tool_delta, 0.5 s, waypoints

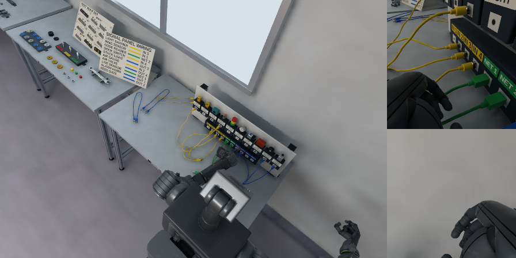R 761 1002 327, -21 26 94, 98 0 22, 14, tips 14 21 90, 15 58 92, 5 36 63, -8 34 55, -18 33 50. L 375 1332 840, 47 80 37, 75 -14 -65, 10, tips 15 -23 90, 14 -55 91, 5 -36 62, -8 -34 55, -18 -33 50. Base. Camera 1390, 10 79 60, 99 -13 0

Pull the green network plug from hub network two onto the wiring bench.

R500501500500500500500t500499500m500500500r500500500l500500500 L487494519500500500499t500499501i500500501m500499501r500500500l500500500 B500500500
